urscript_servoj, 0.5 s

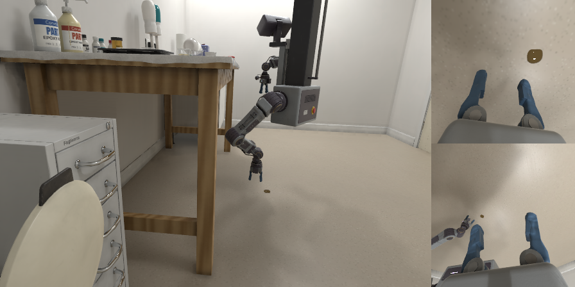R joints 155 -14 -44 89 -72 -62 31, 380 -278 612, 0 0 -100, 0 -100 0, 72. L joints 36 36 78 106 41 52 73, 161 117 99, 6 -9 -99, -90 -43 -1, 54. Torso joints 12. Base. Camera -626 1457 765, 62 -74 -28, -76 -65 3
servoj([2.7032, -0.2367, -0.7636, 1.5563, -1.2524, -1.0814, 0.5448]) # right
rq_move(0) # right
servoj([0.6261, 0.6257, 1.3645, 1.8551, 0.7232, 0.9049, 1.2813]) # left
rq_move(63) # left
set_torso([0.012])
set_base([0.000, 0.000, 0.0000])

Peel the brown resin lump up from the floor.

servoj([2.7035, -0.2359, -0.7638, 1.5564, -1.2528, -1.0818, 0.5447]) # right
servoj([0.6707, 0.4517, 1.2432, 1.7193, 0.7566, 0.8558, 1.0166]) # left
